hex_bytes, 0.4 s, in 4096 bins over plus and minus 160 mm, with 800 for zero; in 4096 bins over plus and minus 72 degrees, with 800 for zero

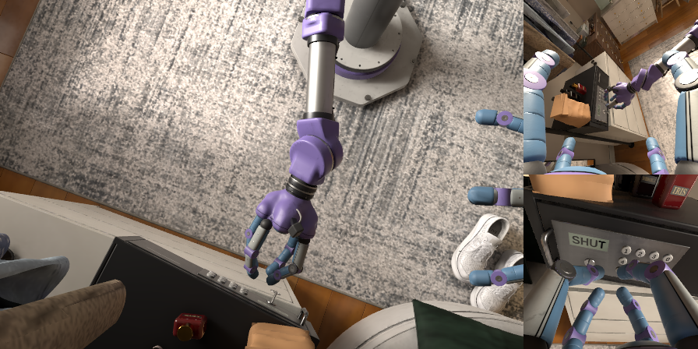R 4 976 -79, -39 34 -86, -67 54 52, 34, tips 0 -27 179, 27 0 178, 0 27 179, -29 1 179. L 306 625 46, -89 45 9, 6 -9 99, 195, tips 0 110 179, 110 0 179, 0 -110 179, -110 0 179. Camera 1056, 0 99 12, 100 0 0

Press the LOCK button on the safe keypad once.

A6FAA381E7AF8138DDD248008008008008008007FC810802800800800800800800800800800000800800800800800800800800800800800800
